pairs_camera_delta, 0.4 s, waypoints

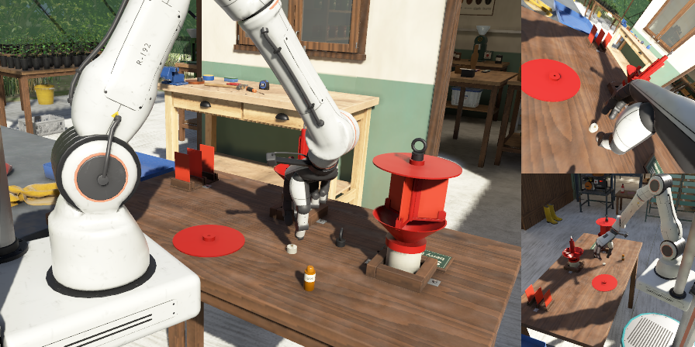R 84 118 1135, -4 93 36, -15 -36 92, 43, tips 21 34 177, 33 99 178, 9 98 178, -14 57 93, -30 55 85. Base. Camera 1392, 4 -95 -31

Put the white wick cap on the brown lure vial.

position x=-10 y=+42 z=+12 grip=-5 thumb thumb_x=+0 thumb_y=+2 thumb_z=+0 index index_x=+0 index_y=-1 index_z=+0 middle middle_x=+0 middle_y=+1 middle_z=+0 ring ring_x=+0 ring_y=+1 ring_z=+0 little little_x=+0 little_y=+0 little_z=+0 | base forward=+0 left=+0 turn_left=+0.0
